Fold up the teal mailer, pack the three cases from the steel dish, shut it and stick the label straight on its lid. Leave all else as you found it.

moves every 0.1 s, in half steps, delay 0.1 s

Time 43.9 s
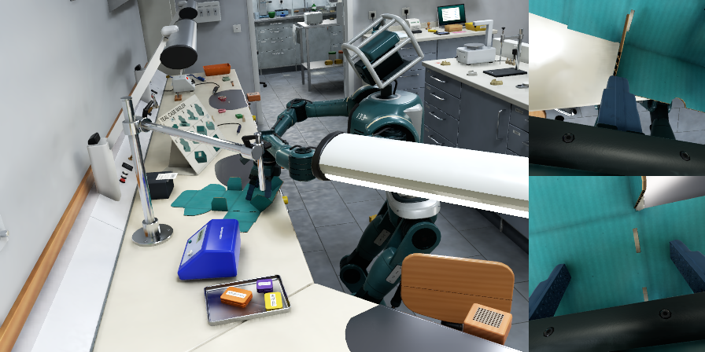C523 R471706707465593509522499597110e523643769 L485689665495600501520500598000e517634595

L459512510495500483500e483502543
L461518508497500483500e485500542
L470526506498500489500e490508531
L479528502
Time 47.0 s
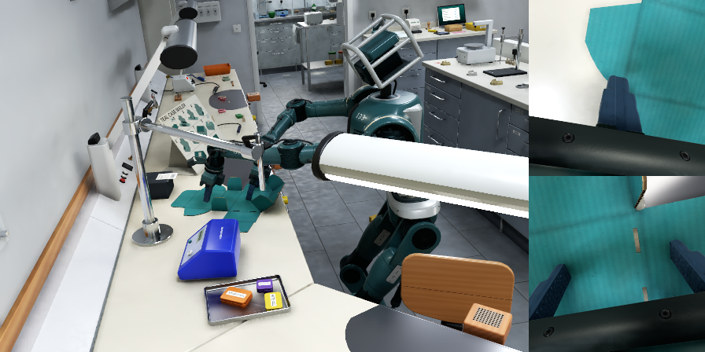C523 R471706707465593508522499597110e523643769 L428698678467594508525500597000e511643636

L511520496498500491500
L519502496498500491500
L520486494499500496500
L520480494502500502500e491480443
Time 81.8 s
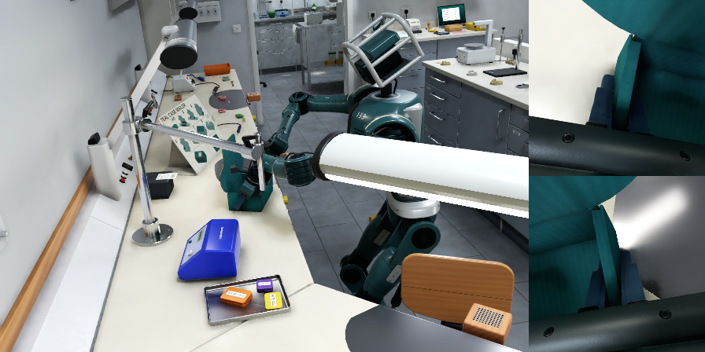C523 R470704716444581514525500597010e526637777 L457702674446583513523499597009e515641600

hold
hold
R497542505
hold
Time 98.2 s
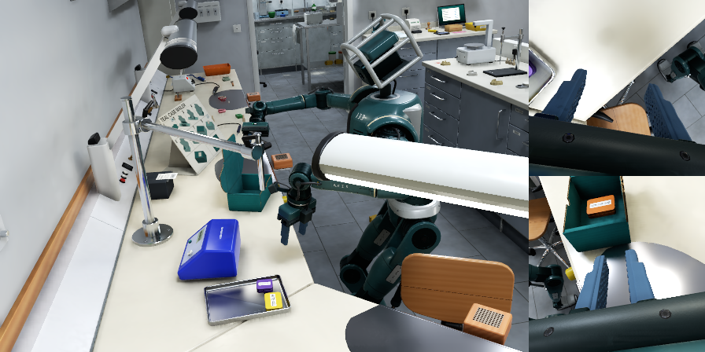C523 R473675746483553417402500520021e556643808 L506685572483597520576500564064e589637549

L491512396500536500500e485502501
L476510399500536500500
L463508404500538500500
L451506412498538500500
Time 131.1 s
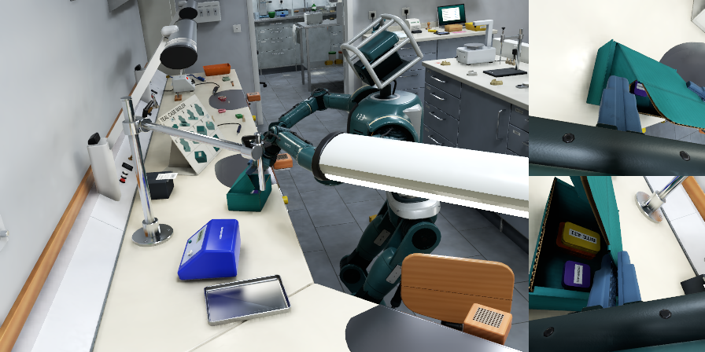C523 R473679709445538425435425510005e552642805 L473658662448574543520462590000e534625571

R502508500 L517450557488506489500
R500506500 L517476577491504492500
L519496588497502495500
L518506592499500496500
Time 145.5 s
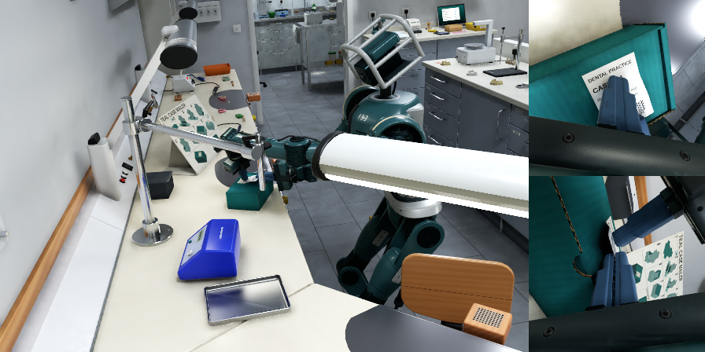C523 R478687699405515529485401504000e541695756 L465687703512590541570463561000e516638632

R500500500500500500514
R500500500500500500511
R500500500
hold
R513502495e512512492
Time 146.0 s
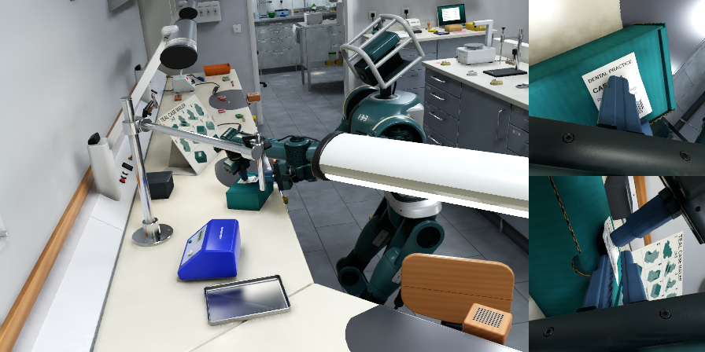C523 R478686699405515529485401504011e541695756 L465687703512590541570463561000e516638632

R537500487e533530480
R557502481e549542471
R559508482500500498500e551540472
R537514489e547532479
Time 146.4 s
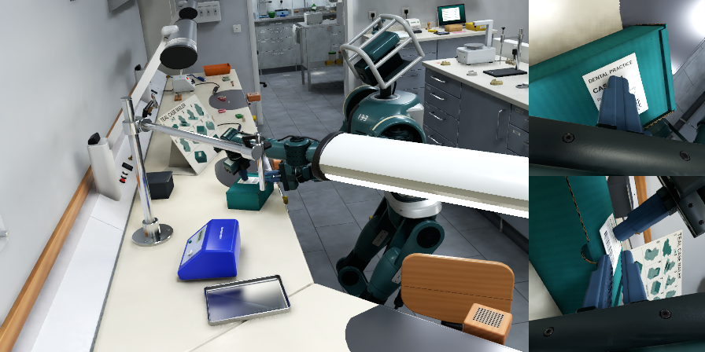C523 R486686697405515529485401505011e550702751 L465687703512590541571463561000e516638632

R509526496499500496500e535520491
R491522502e516508499 L507508497
R491512502 L520508494
L531508490e499496457
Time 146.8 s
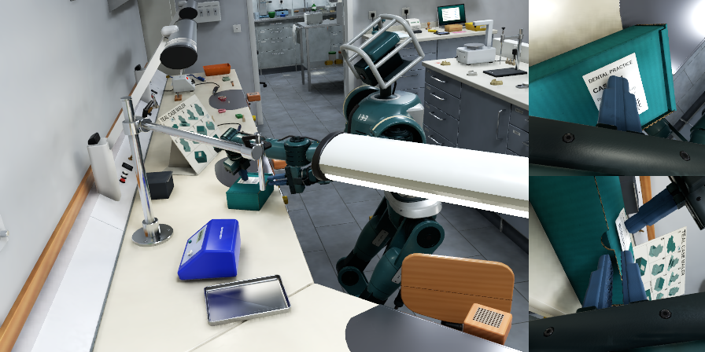C523 R489690696406517529484401505011e554705750 L466687703512590541570463561000e516638631

L539510488498502498500e499492457
L541510488e500496459
L539510488
R496500501 L539508488
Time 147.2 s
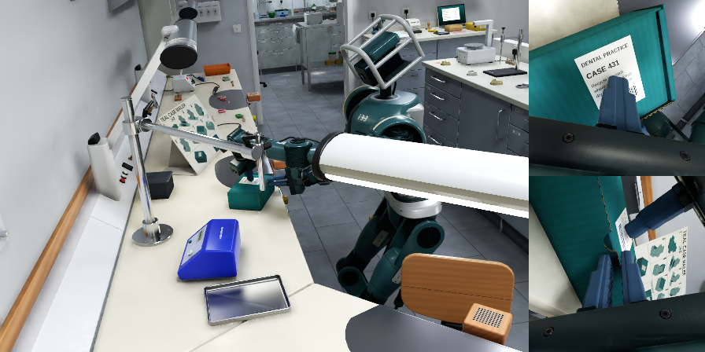C523 R489691696406517529483402505011e554705750 L473687700511591541571464560000e516636620

L539508490
R500498500 L530496492
R507496497e511506494 L517476495
R511494496e516508491 L504468499
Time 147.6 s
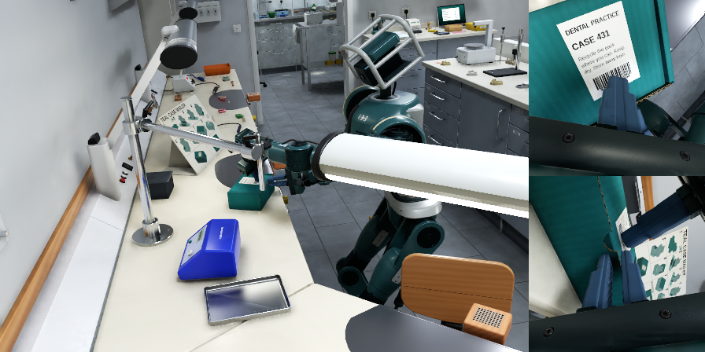C523 R489690696406517529483402505011e555706750 L479686699512591541571464560000e516635615

R509496498 L500482498
hold
hold
hold
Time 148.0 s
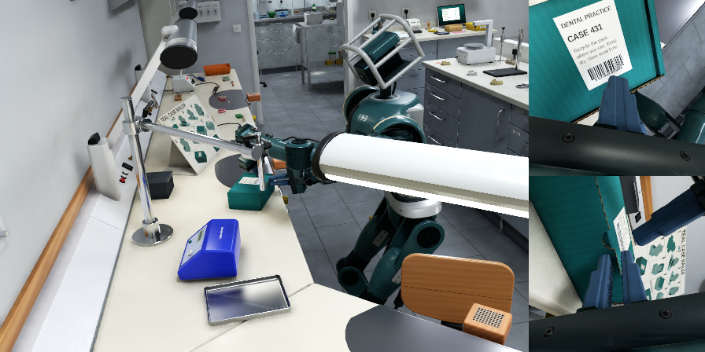C523 R490690695406517529483402505011e556706749 L479683698512591541571463560000e516634615

R503484507499500494539e509506494 L493478474500500500540
R505466515496500489500e518510483 L484458448500498500540
R506458522497500487500e521512480 L480450430498492502540
R503458525497500487500e519510477 L481454426498486502540
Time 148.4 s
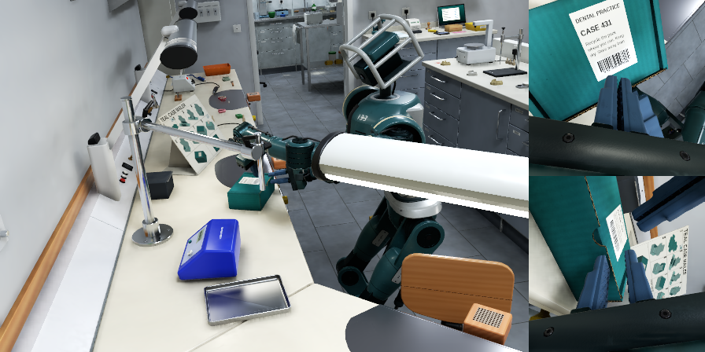C523 R491685698407523528478403507028e559708746 L477677691511591541570464561012e518630608

R502458531496500489500e517508475 L483462425498478502534
R501460535496500489500e518508473 L485468423495470503500
R499462543496500489500e521510470 L487474426493466505500
R498466551498502491500e513506476 L488474428493466505500
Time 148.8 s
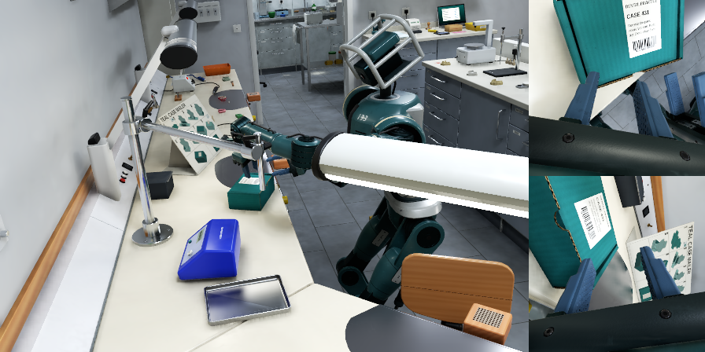C523 R491676705409532527469405509050e563710740 L474669674502592539558467574048e523625595

R497466554498502491500e509504475 L488474430495468505500
R497466554498500491500e502500472 L486474430495468505500
R497466553498500491500e498496463 L488476430493466503500
R496468550498502491500e495494454 L489478434493468503500
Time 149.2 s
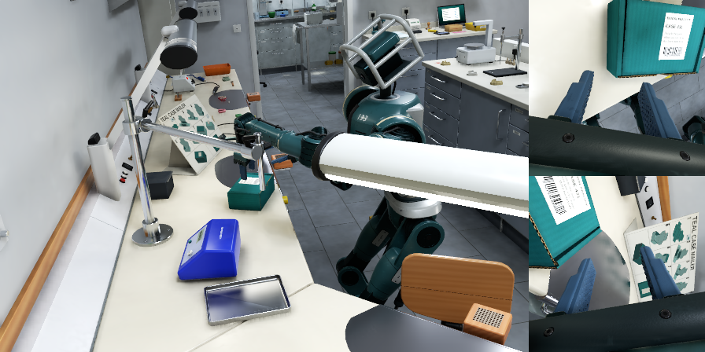C523 R490669716412539526462408511050e564710734 L471663659489593535539472588050e529621585

R497480532e497494467 L494486460497480504500
hold
L498500500
hold
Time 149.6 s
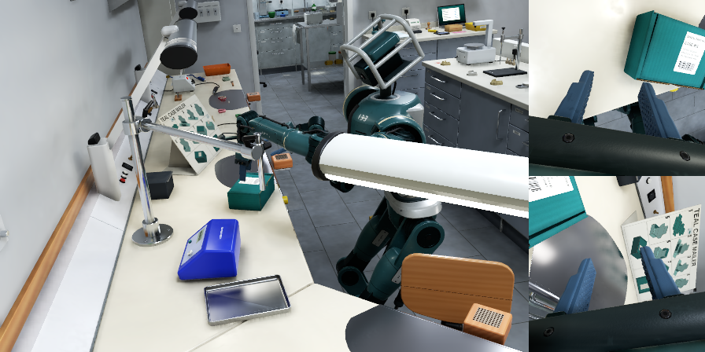C523 R490665722413542526459409512050e564709729 L470661652483593531528474592050e531619582

L500500500
hold
hold
hold
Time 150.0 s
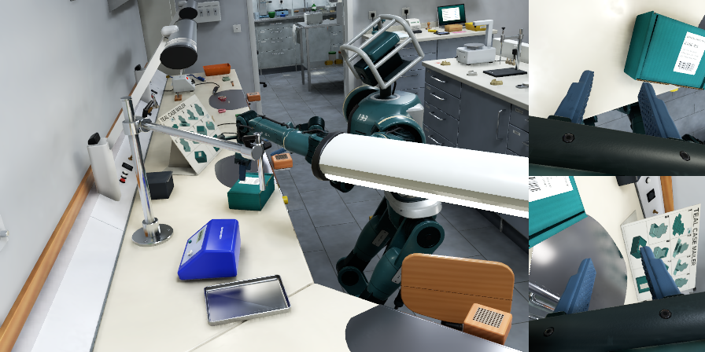C523 R490665722413542527460409512050e564709729 L470661652484594531528474592050e531619582

hold
hold
hold
hold
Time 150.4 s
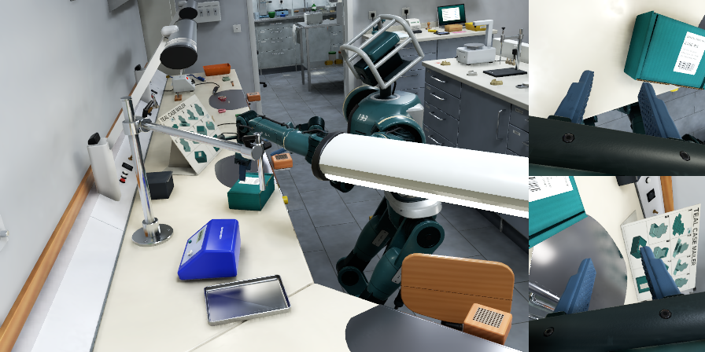C523 R490665722413542527460409512050e564709729 L470661652484594531528474592050e531619582

done
